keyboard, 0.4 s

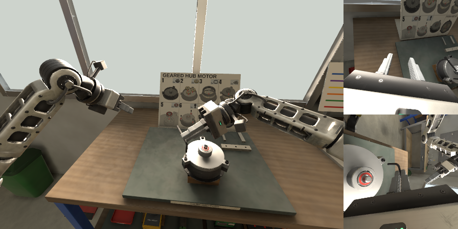R 45 272 327, -85 47 -23, -45 -88 -15, 4. L -169 226 425, 34 71 62, 88 0 -48, 44. Base. Camera 441, 0 51 86, 100 0 0

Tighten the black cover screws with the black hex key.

R> a8 f5 s5 q5 x4
